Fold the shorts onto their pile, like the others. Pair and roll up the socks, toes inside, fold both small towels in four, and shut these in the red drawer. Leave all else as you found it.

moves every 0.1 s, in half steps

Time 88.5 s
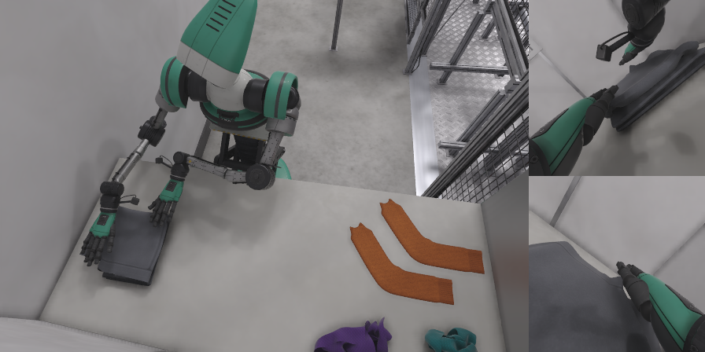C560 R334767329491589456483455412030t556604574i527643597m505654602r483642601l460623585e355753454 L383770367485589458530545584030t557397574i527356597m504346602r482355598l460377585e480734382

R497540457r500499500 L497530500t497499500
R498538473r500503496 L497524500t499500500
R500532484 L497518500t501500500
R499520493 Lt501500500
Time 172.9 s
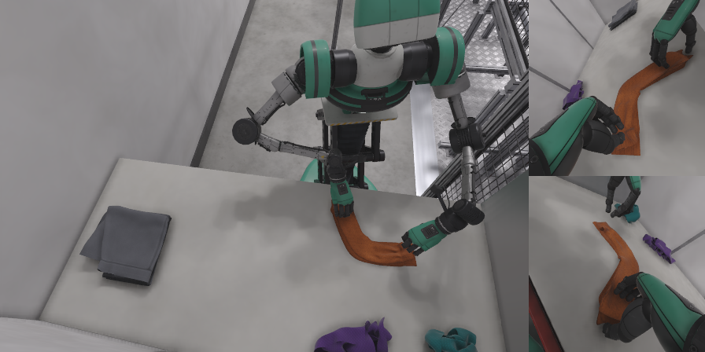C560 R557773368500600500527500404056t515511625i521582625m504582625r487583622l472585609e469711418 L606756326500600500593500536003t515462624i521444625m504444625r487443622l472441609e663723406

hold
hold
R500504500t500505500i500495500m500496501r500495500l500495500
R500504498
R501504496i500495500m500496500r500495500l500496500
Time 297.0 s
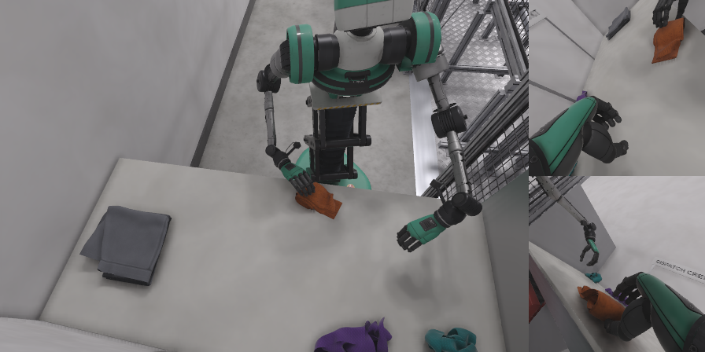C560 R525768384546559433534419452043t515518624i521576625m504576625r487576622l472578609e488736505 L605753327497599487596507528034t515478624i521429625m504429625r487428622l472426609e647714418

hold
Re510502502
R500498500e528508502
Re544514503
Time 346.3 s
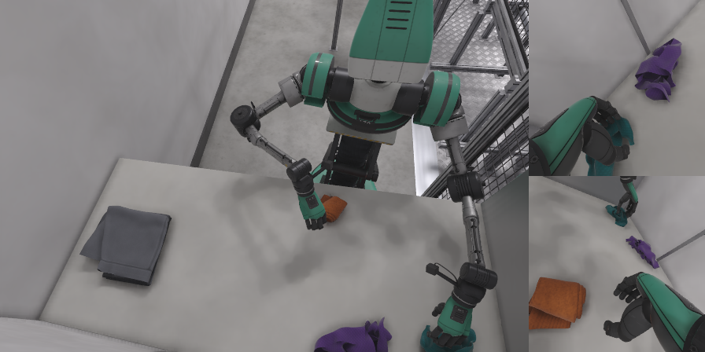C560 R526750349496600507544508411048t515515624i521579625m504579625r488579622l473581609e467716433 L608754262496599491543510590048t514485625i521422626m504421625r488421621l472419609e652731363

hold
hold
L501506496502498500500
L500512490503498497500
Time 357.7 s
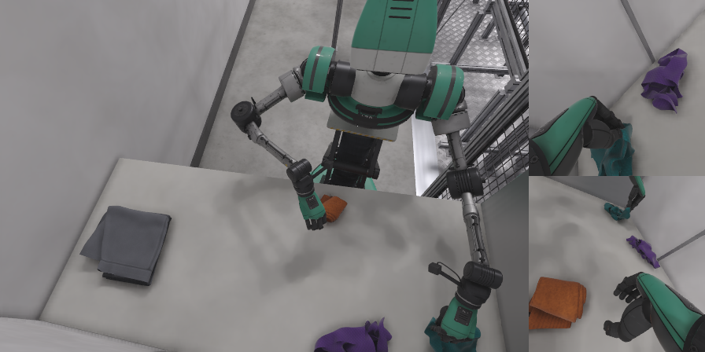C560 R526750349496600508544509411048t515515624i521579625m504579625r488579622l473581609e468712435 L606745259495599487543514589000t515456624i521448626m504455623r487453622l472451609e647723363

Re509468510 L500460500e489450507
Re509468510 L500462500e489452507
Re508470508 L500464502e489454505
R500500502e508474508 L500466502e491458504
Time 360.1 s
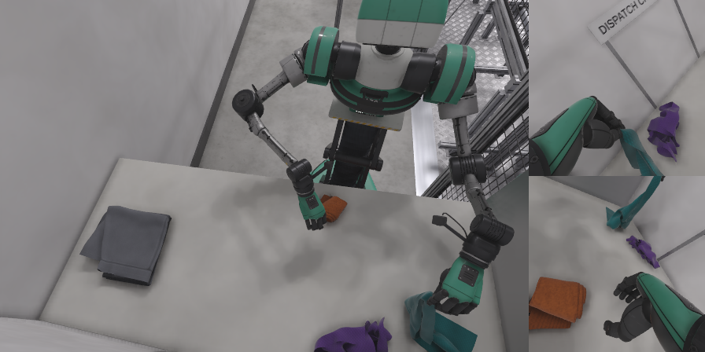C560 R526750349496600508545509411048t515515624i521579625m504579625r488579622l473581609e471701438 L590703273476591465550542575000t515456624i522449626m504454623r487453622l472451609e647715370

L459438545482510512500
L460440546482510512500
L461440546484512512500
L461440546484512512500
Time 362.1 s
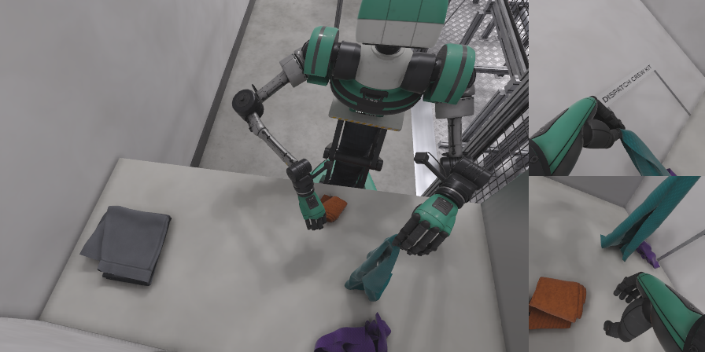C560 R526750349496600508545509411048t515515624i521579625m504579625r488579622l473581609e471701438 L565668300449571451551571549000t515456624i522449626m504454623r487453622l472451609e640717371

E500449
E500435
E500443
hold
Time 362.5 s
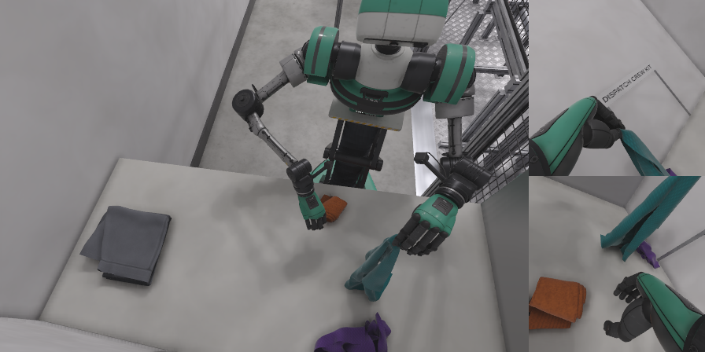C560 R526750349496600508545509411048t515515624i521579625m504579625r488579622l473581609e471701438 L565668300449571451551571549000t515456624i522449626m504454623r487453622l472451609e640717371

hold
hold
hold
hold
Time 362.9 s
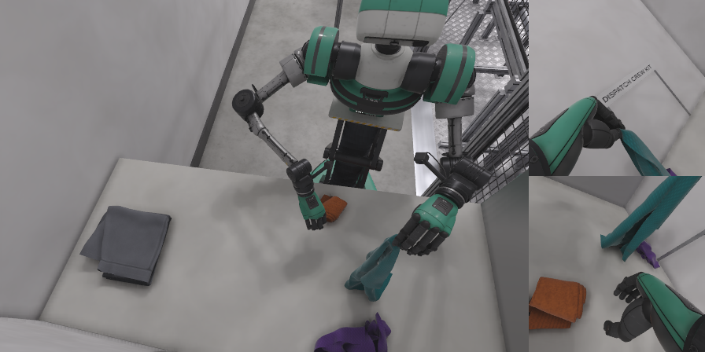C560 R526750349496600508545509411048t515515624i521579625m504579625r488579622l473581609e471701438 L565668300449571451551571549000t515456624i522449626m504454623r487453622l472451609e640717371

hold
hold
hold
hold
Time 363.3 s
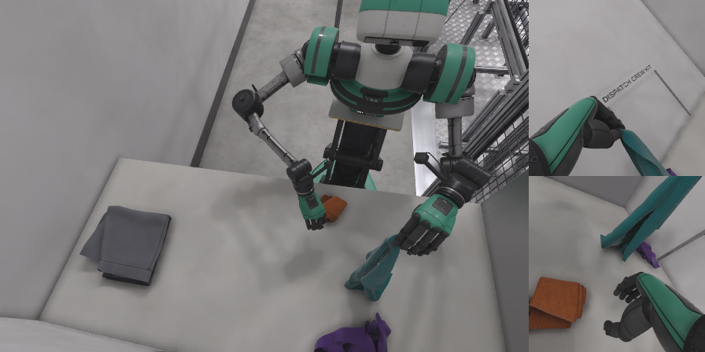C560 R526750349496600508545509411048t515515624i521579625m504579625r488579622l473581609e471701438 L565668300449571451551571549000t515456624i522449626m504454623r487453622l472451609e640717371

hold
hold
hold
hold
hold
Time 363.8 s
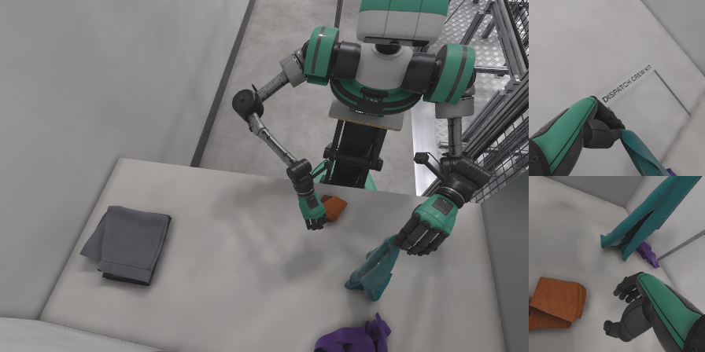C560 R526750349496600508545509411048t515515624i521579625m504579625r488579622l473581609e471701438 L565668300449571451551571549000t515456624i522449626m504454623r487453622l472451609e640717371

hold
hold
hold
L499486504499504502500
L497472507497508505500
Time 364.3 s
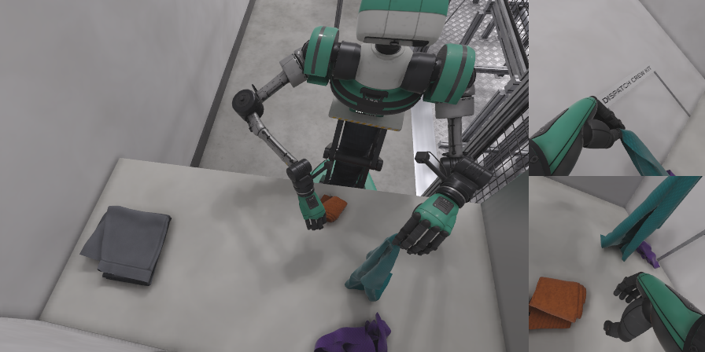C560 R526750349496600508545509411048t515515624i521579625m504579625r488579622l473581609e471701438 L565666300447570452551571548000t515456624i522449626m504454623r487453622l472451609e640717371

L494456512495514505500
L493446514496516507500
L492438516494518508500
L488440519494520510500
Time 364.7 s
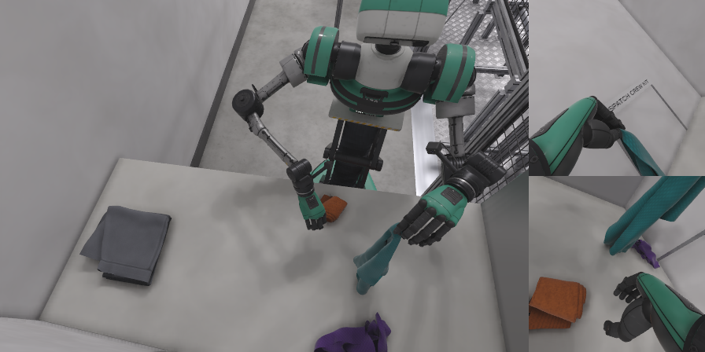C560 R526750349496600508545509411048t515515624i521579625m504579625r488579622l473581609e471701438 L563655303439566456553575539000t514455624i522449626m504454623r487453622l472451609e639712368

L487440522494522510500
L487442524494522510500
L487448522494520510500
L488456519496518509500
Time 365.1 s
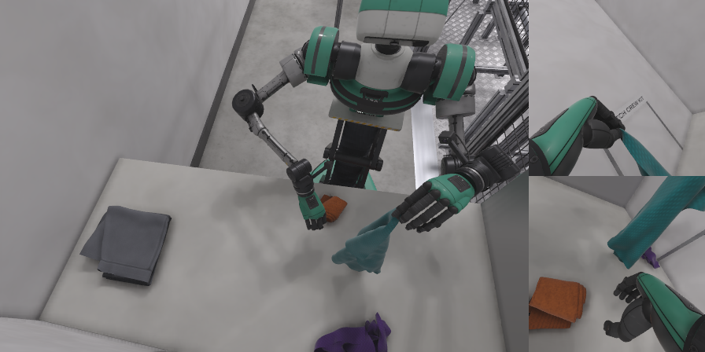C560 R526750349496600508545509411048t515515624i521579625m504579625r488579622l473581609e471701438 L560644308429560463553580528000t515455624i522449626m504454623r487453622l472451609e636707365

L492468516497514507500
L493476512497510505500
L496488507
L499494502499502502500
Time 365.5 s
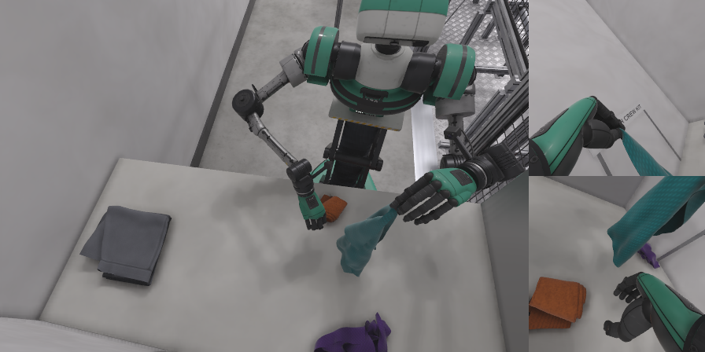C560 R526750349496600508545509411048t515515624i521579625m504579625r488579622l473581609e471701438 L559640310425557467552582523000t515455624i522449626m504454623r487453622l472451609e634704364

hold
hold
hold
B500499500
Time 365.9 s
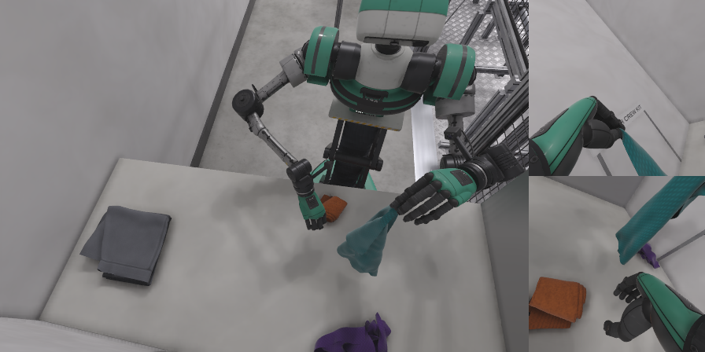C560 R526750349496600508545509411048t515515624i521579625m504579625r488579622l473581609e471701438 L559640310425557467552582523000t515455624i522449626m504454623r487453622l472451609e634705364

B501494501
B502485503
B503476505
B504467507
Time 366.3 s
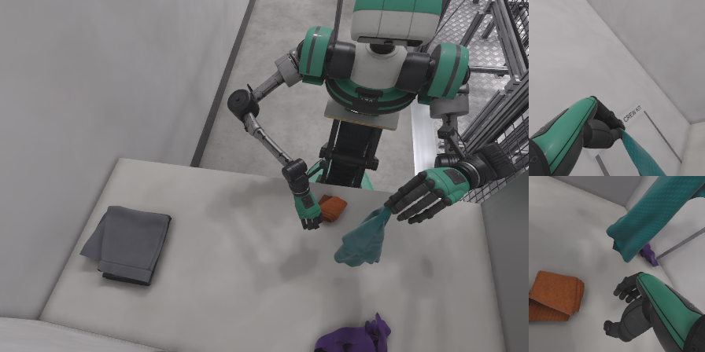C560 R520750350496600508545509411048t515515624i521579625m504579625r488579622l473581609e466701438 L554640311425557466551582524000t515455624i522449626m504454623r487453622l472451609e630705365

B505459508
B506452509
B507446511
B508441512
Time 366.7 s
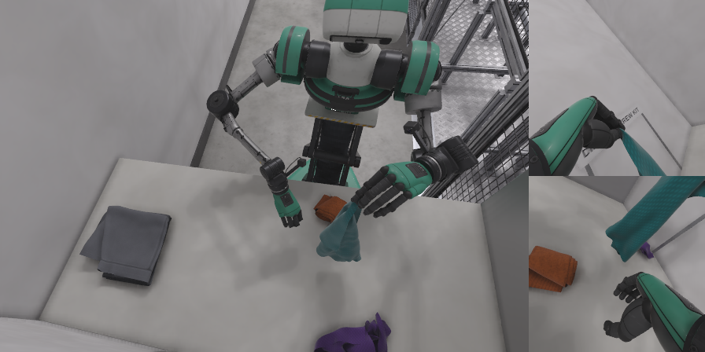C560 R503750353496600507548509413048t515515624i521579625m504579625r488579622l473581609e447701439 L538640315426557464551582525000t515455624i522449626m504454623r487453622l472451609e613705370

B508437513
B508435513
B509433513
B509433513
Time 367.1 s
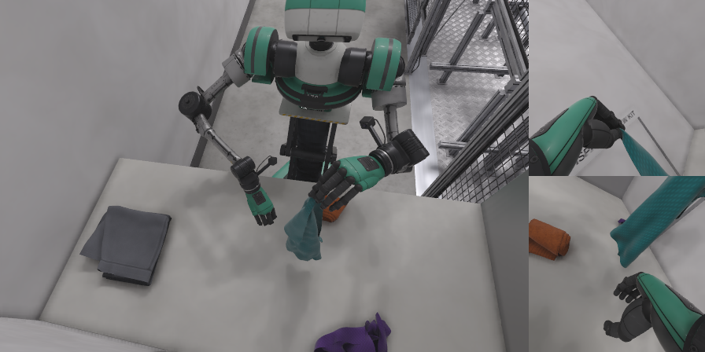C560 R479750355495600507551509415048t515515624i521579625m504579625r488579622l473581609e422701439 L515640318427557461550582527000t515455624i522449626m504454623r487453622l472451609e590705377

B509434513
B508438512
B508442512
B507447511
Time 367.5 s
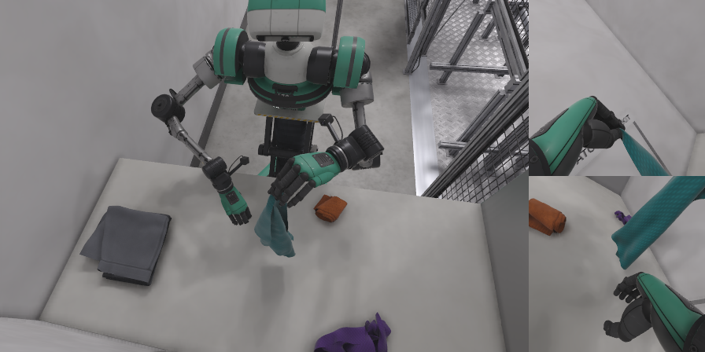C560 R458750356495600507554508416048t515515624i521579625m504579625r488579622l473581609e397701438 L495640321429557459549582529000t515455624i522449626m504454623r487453622l472451609e567705382

B506452509
B505460507
B504468507
B503477505
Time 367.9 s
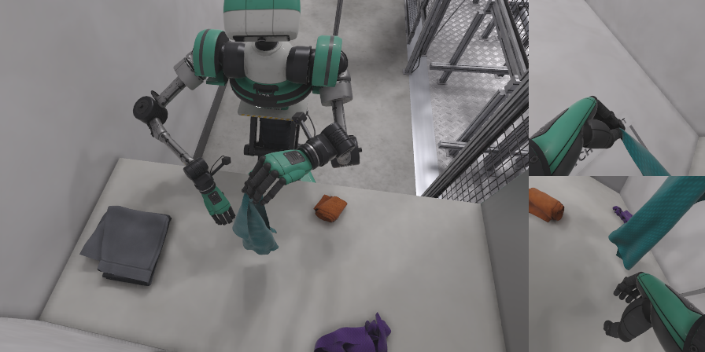C560 R444751357495600507556508418048t515515624i521579625m504579625r488579622l473581609e380701437 L482640322430557457549582530000t515455624i522449626m504454623r487453622l472451609e552705385

B501486503
hold
hold
hold
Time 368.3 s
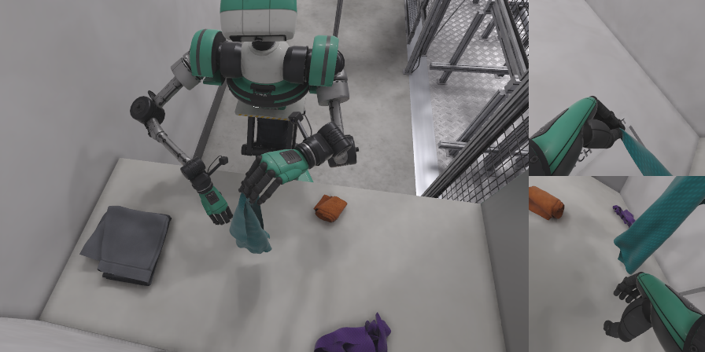C560 R443750357495600507556509418048t515515624i521579625m504579625r488579622l473581609e377701437 L481640322430557457548582530000t515455624i522449626m504454623r487453622l472451609e549705386

hold
hold
hold
hold
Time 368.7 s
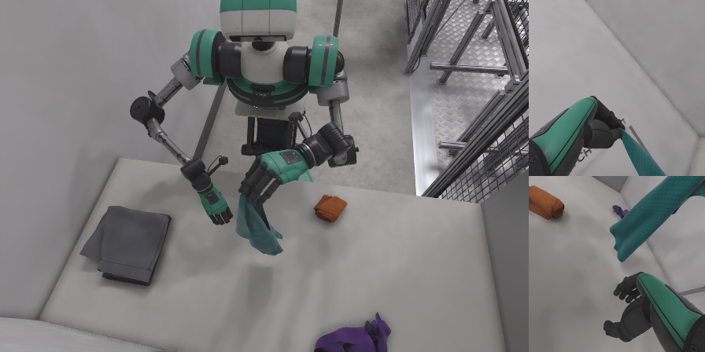C560 R443750357495600507556509418048t515515624i521579625m504579625r488579622l473581609e377701437 L481640322430557457548582530000t515455624i522449626m504454623r487453622l472451609e549705386

hold
hold
hold
hold
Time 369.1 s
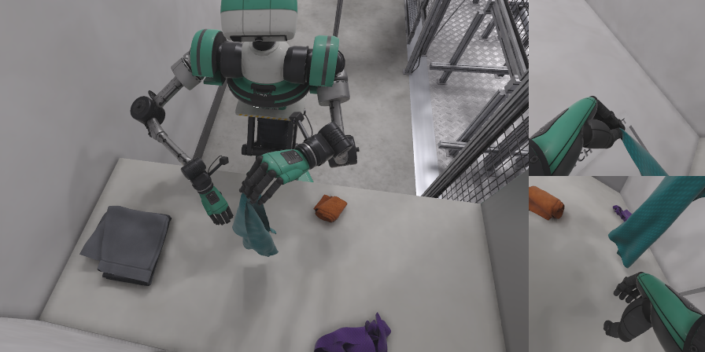C560 R443750357495600507556509418048t515515624i521579625m504579625r488579622l473581609e377701437 L481640322430557457548582530000t515455624i522449626m504454623r487453622l472451609e549705386

hold
hold
hold
hold
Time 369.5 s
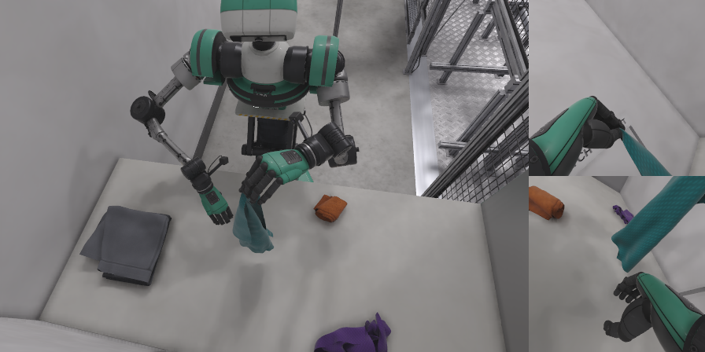C560 R443750357495600507556509418048t515515624i521579625m504579625r488579622l473581609e377701437 L481640322430557457548582530000t515455624i522449626m504454623r487453622l472451609e549705386

hold
hold
hold
hold
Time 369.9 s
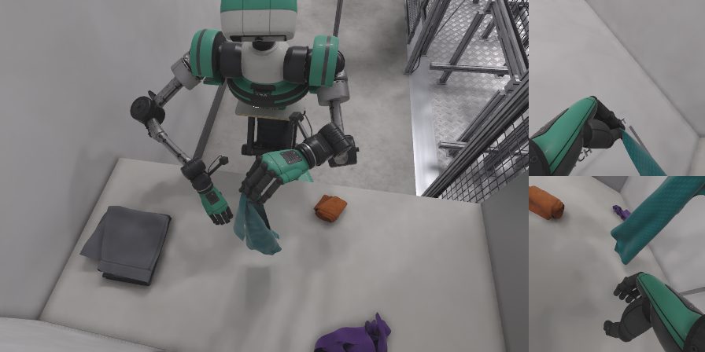C560 R443750357495600507556509418048t515515624i521579625m504579625r488579622l473581609e377701437 L481640322430557457548582530000t515455624i522449626m504454623r487453622l472451609e549705386

hold
hold
hold
hold
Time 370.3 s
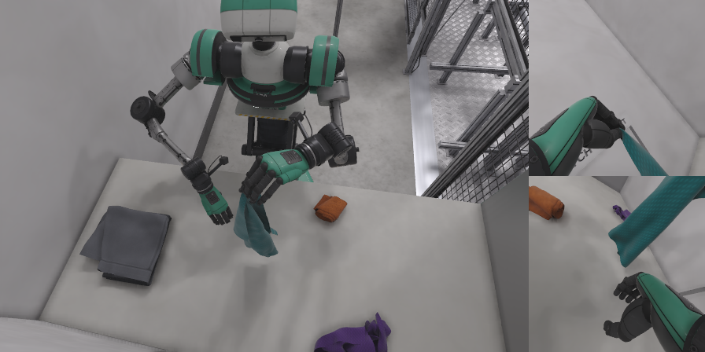C560 R443750357495600507556509418048t515515624i521579625m504579625r488579622l473581609e377701437 L481640322430557457548582530000t515455624i522449626m504454623r487453622l472451609e549705386

hold
hold
hold
hold
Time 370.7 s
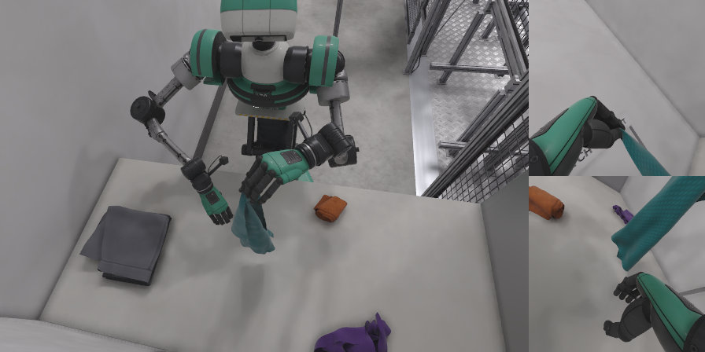C560 R443750357495600507556509418048t515515624i521579625m504579625r488579622l473581609e377701437 L481640322430557457548582530000t515455624i522449626m504454623r487453622l472451609e549705386

hold
hold
hold
hold
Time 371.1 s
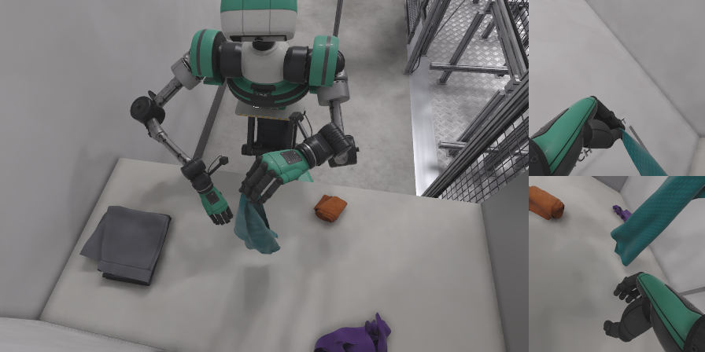C560 R443750357495600507556509418048t515515624i521579625m504579625r488579622l473581609e377701437 L481640322430557457548582530000t515455624i522449626m504454623r487453622l472451609e549705386

hold
hold
hold
hold
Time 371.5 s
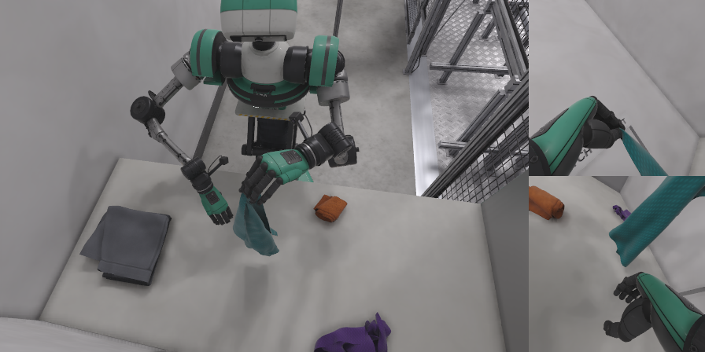C560 R443750357495600507556509418048t515515624i521579625m504579625r488579622l473581609e377701437 L481640322430557457548582530000t515455624i522449626m504454623r487453622l472451609e549705386

hold
hold
hold
hold
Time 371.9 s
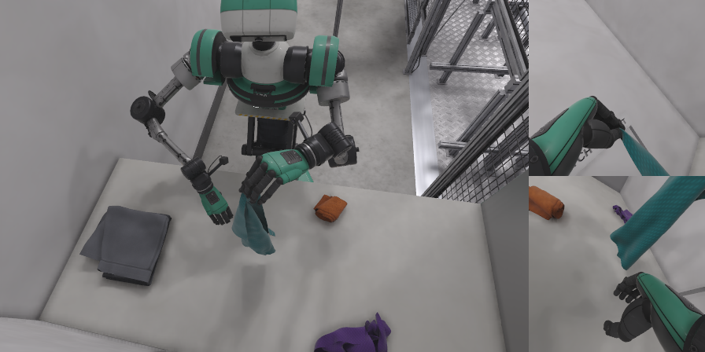C560 R443750357495600507556509418048t515515624i521579625m504579625r488579622l473581609e377701437 L481640322430557457548582530000t515455624i522449626m504454623r487453622l472451609e549705386

hold
hold
hold
hold
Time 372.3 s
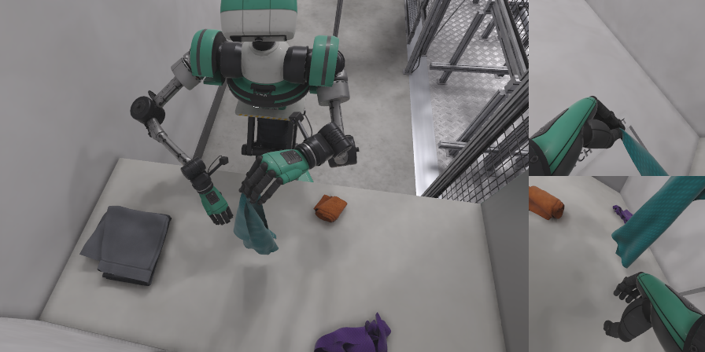C560 R443750357495600507556509418048t515515624i521579625m504579625r488579622l473581609e377701437 L481640322430557457548582530000t515455624i522449626m504454623r487453622l472451609e549705386

hold
hold
hold
hold
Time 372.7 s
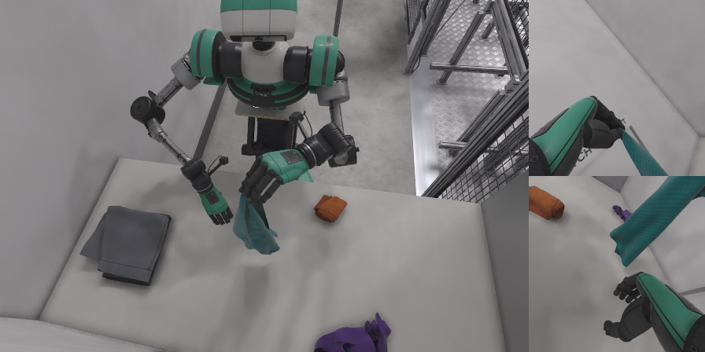C560 R443750357495600507556509418048t515515624i521579625m504579625r488579622l473581609e377701437 L481640322430557457548582530000t515455624i522449626m504454623r487453622l472451609e549705386

hold
hold
hold
hold
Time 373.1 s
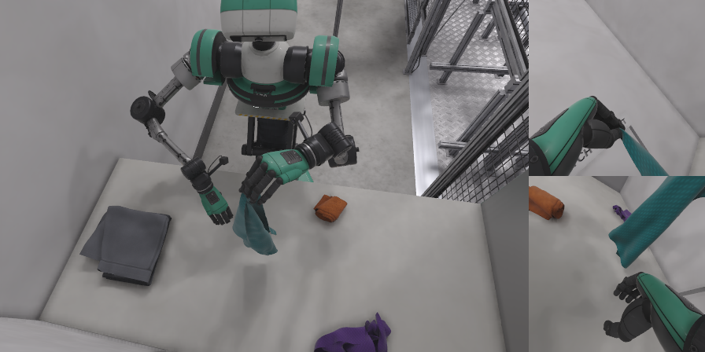C560 R443750357495600507556509418048t515515624i521579625m504579625r488579622l473581609e377701437 L481640322430557457548582530000t515455624i522449626m504454623r487453622l472451609e549705386

hold
hold
hold
hold
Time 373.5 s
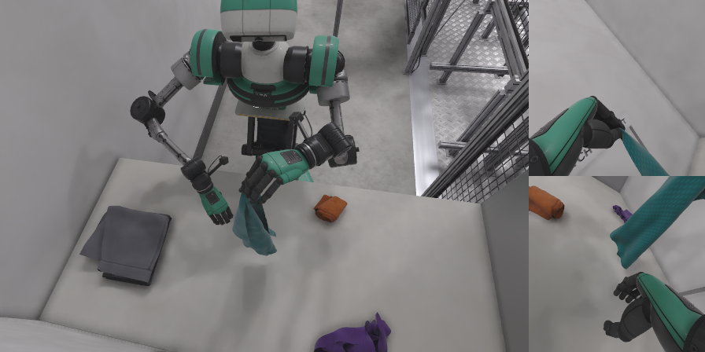C560 R443750357495600507556509418048t515515624i521579625m504579625r488579622l473581609e377701437 L481640322430557457548582530000t515455624i522449626m504454623r487453622l472451609e549705386

hold
hold
hold
hold
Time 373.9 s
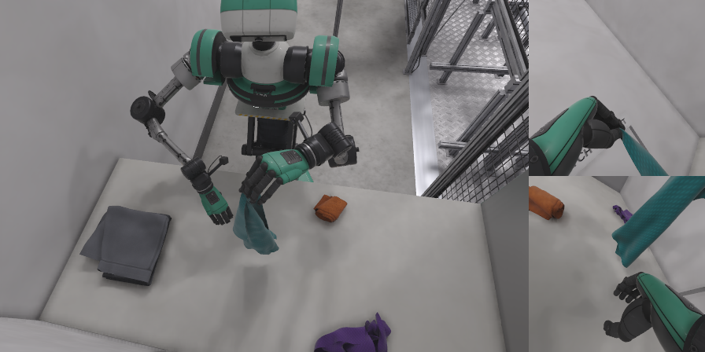C560 R443750357495600507556509418048t515515624i521579625m504579625r488579622l473581609e377701437 L481640322430557457548582530000t515455624i522449626m504454623r487453622l472451609e549705386

hold
hold
hold
hold
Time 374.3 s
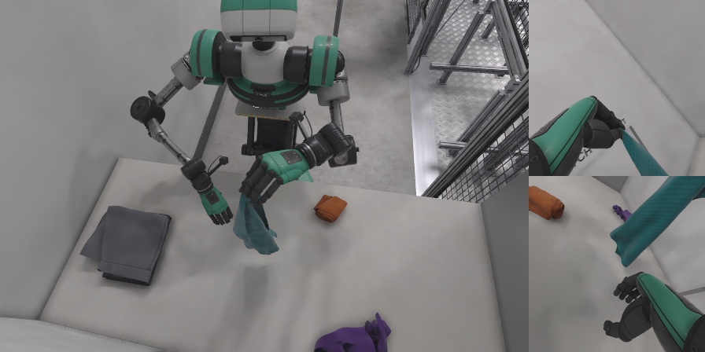C560 R443750357495600507556509418048t515515624i521579625m504579625r488579622l473581609e377701437 L481640322430557457548582530000t515455624i522449626m504454623r487453622l472451609e549705386

hold
hold
hold
hold
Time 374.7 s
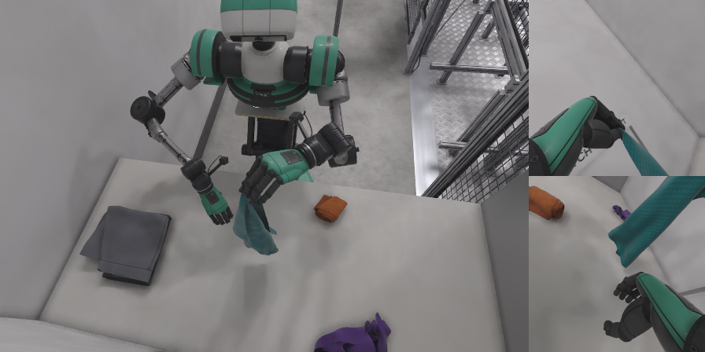C560 R443750357495600507556509418048t515515624i521579625m504579625r488579622l473581609e377701437 L481640322430557457548582530000t515455624i522449626m504454623r487453622l472451609e549705386

hold
hold
R495498507 L493498507
R489498513498498498500 L485496515
R482498522496498496500 L474492527
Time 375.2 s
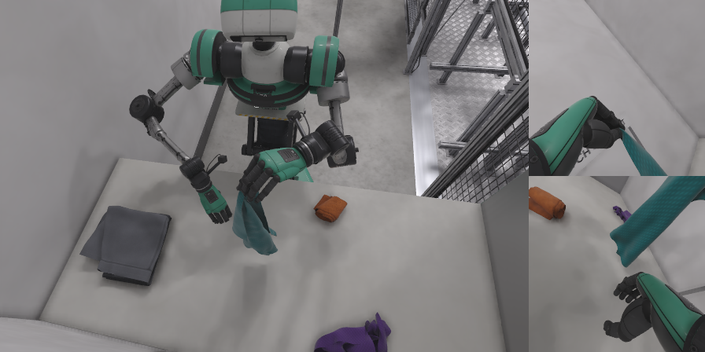C560 R442750358496600506557507418048t515515624i521579625m504579625r488579622l473581609e376701439 L479640324430557457548582530000t515455624i522449626m504454623r487453622l472451609e548705386

R477498528494498497500 L467492533
R475496531494496497500 L463492536
R475496531495496494500 L463494536
R477496530495496494500 L463496534
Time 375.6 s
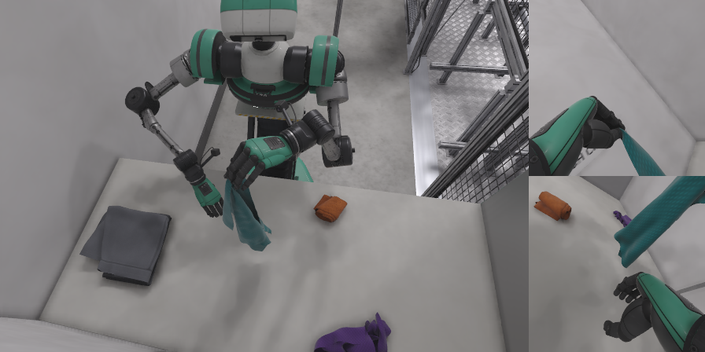C560 R437750364499600502559502419048t515515624i521579625m504579625r488579622l473581609e371699447 L472638331430557457548582530000t515455624i522449626m504454623r487453622l472451609e546705386

R477496530496496496500 L463498534
R477498530496496496500 L463500534e496500500
R479496530496496496500 L463502534e508496499
R481496530496498496500 L467502529e506496497
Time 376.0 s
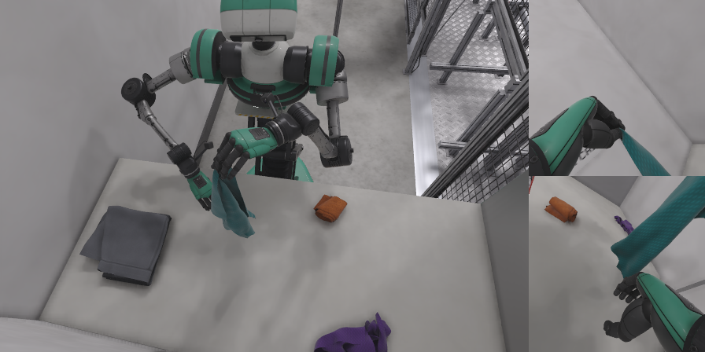C560 R432749371501600498561498421048t515515624i521579625m504579625r488579622l473581609e366696456 L464639338430557457548582530000t515455624i522449626m504454623r487453622l472451609e545705386

R484496526496498496500 L472502525
R488498519 L478502518
R491498513498498498500 L483502514
hold
